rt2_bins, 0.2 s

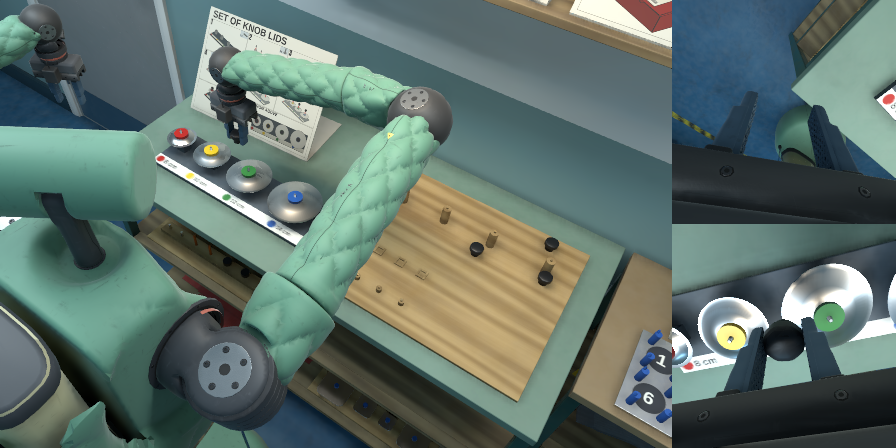R 624 261 145, 0 0 -100, 0 -100 0, 33. L 450 665 181, 0 0 -100, 48 -88 0, 48. Base. Camera -149 -531 1124, 54 34 -77, 57 -82 4

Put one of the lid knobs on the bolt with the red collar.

0 123 165 128 128 128 128 185 128 128 128 128 128 128 143 128 128 128
